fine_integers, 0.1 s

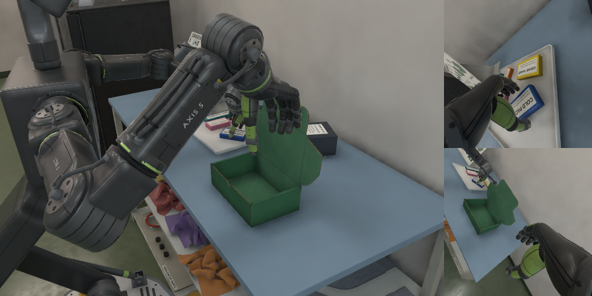R 399 -422 1122, 7 0 -100, 78 63 5, 67, tips 15 5 125, 21 88 125, 4 88 125, -12 88 122, -28 90 109. L 577 253 795, -23 20 -95, -66 -75 0, 72, tips 15 -3 124, 21 -90 126, 4 -91 125, -12 -91 122, -26 -89 109. Base. Camera 147 -986 1437, 25 84 -48, 95 -31 -3
39865,-42244,112244,13256,27807,415,6736,1515,537,12457,2144,8753,12540,384,8792,12534,-1233,8808,12196,-2760,9049,10869,57715,25329,79528,-28055,10561,4472,7179,1504,-348,12448,2084,-8989,12554,396,-9065,12500,-1232,-9080,12182,-2644,-8874,10921,0,0,0

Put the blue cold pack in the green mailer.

39839,-42261,112250,13252,27802,412,6723,1491,568,12446,2141,8756,12537,386,8795,12530,-1248,8781,12199,-2779,9033,10873,57710,25359,78067,-28050,10566,4445,7181,1511,-358,12451,2080,-9008,12553,400,-9070,12495,-1224,-9025,12173,-2731,-9235,10778,2,-2,1
